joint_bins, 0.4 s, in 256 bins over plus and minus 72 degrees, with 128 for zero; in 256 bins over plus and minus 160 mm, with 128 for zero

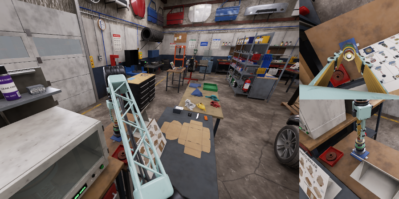R joints 43 62 64 0 54 168, 768 -678 248, 0 0 -100, -50 -86 0, 51. Torso joints 287. Camera 16 126 989, 36 -83 -43, -92 -40 0

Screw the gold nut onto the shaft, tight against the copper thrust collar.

128 128 128 128 128 66 75 128
